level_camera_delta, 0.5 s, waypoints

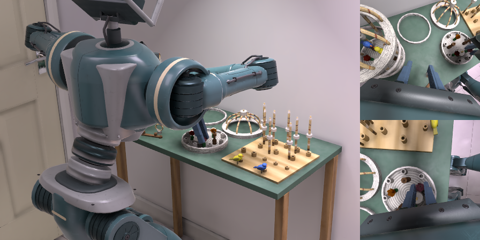R 46 822 1668, 31 94 -15, -46 1 -89, 20. L -102 754 1849, 54 84 8, 15 0 -99, 40. Base. Camera 864, -2 41 91, 100 4 0

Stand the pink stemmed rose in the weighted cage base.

R500500500500500500506 B500500500
